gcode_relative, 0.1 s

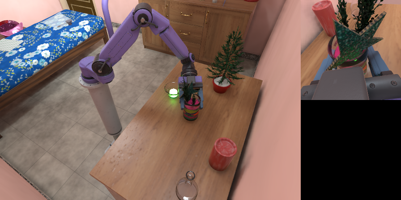R 561 0 87, 46 -80 -39, -87 -50 0, 64. Camera 698 -471 654, -39 55 -74, 85 52 -7

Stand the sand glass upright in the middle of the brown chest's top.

G91 G1 X-0.1 Y0.1 Z-1.1 A0.0 B0.0 C0.0 S53.5
